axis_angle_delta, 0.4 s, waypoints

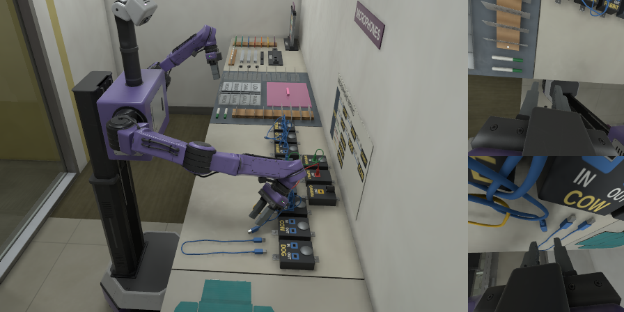R 525 -329 59, -57 -36 -74, 53 -85 -1, 30. L 311 490 263, 20 -22 -96, -6 -98 21, 28. Base. Camera 505 -1312 951, -5 84 -54, 100 6 0

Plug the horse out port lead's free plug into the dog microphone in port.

right position: 0.2 0.0 -3.5; rotation: -0.57 0.80 -0.20 3.8
left position: 0.0 0.0 0.0
base: 0.0 0.0 0.0
